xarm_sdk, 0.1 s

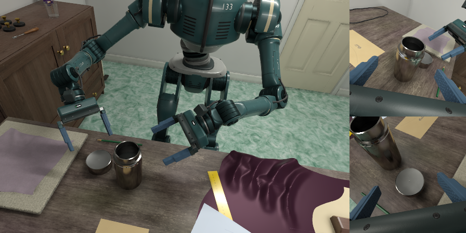R 557 -305 96, 51 51 -69, 70 -71 0, 110. L 576 -81 149, 42 -82 -38, -89 -46 1, 110. Camera 977 -31 613, -75 -4 -66, -13 99 9
right.set_servo_cartesian([556.8, -304.7, 95.7, -179.7, -46.2, 44.4])
right.set_gripper_position(850)
left.set_servo_cartesian([575.6, -81.4, 149.0, 178.8, -67.6, -61.7])
left.set_gripper_position(850)

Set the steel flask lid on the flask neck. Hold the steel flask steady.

right.set_servo_cartesian([562.1, -298.0, 98.4, -180.3, -46.0, 44.9])
left.set_servo_cartesian([575.5, -81.5, 149.4, 178.8, -67.6, -61.7])
